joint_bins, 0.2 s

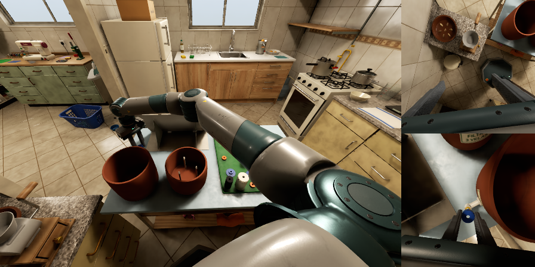R joints 85 5 -98 56 -89 80 -154, 732 -3 114, -1 0 -100, -43 90 0, 33. L joints 13 122 9 115 128 -96 26, 366 483 500, 0 0 -100, 0 -100 0, 128. Torso joints 820. Base. Head -31 43. Camera 127 -40 690, 63 -38 -68, -51 -86 0

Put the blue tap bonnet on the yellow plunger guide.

128 130 128 133 127 127 131 46 128 128 128 128 128 128 128 255 128 128 128 128 128 128
